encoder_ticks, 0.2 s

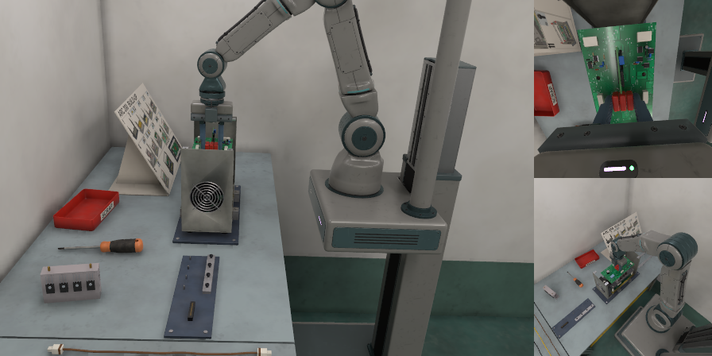R joints 5 13 -1 119 0 48 84, 466 -41 208, 0 0 -100, -100 0 0, 35. Torso joints 505. Base. Camera 388 1250 639, -6 -92 -38, -100 4 6
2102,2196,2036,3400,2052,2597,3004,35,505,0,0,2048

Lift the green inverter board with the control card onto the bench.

2101,2189,2036,3391,2052,2614,3006,29,505,0,0,2048
